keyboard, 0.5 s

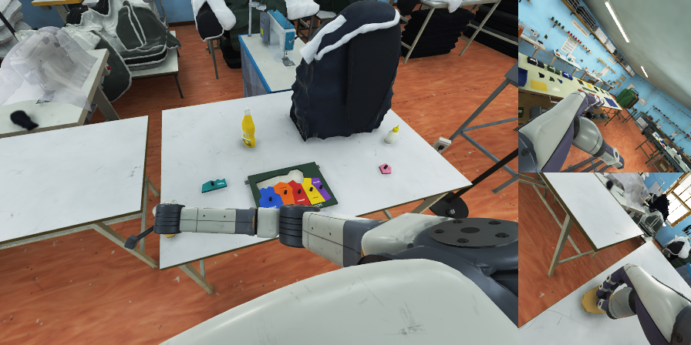R -304 682 303, 0 100 0, -65 0 76, 2, tips 15 38 124, 24 54 125, 6 56 126, -10 40 61, -21 40 55. L -659 76 -186, -98 15 -9, -7 12 99, 96, tips 15 12 123, 21 -106 124, 4 -106 125, -13 -107 122, -28 -104 102. Head -24 52. Camera 711, 0 79 61, 100 0 0

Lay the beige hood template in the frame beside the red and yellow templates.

R> r40 x2 thumb -1 2 -1 ring 0 1 -3 little -1 0 -2
